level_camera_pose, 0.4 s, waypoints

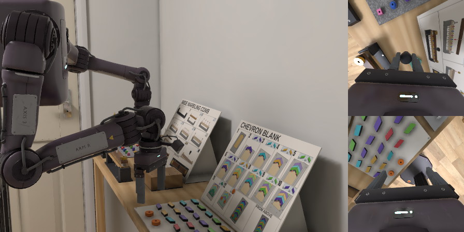R -68 419 1185, 0 100 0, -42 0 -91, 110. L -143 432 1881, 0 100 0, 99 0 -13, 30. Base. Camera 531, 0 17 99, 100 1 0
R483605546500600500458500409110 L464608720500600500599500487030 B500500500

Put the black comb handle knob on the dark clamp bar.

L457602710499600500577500564000
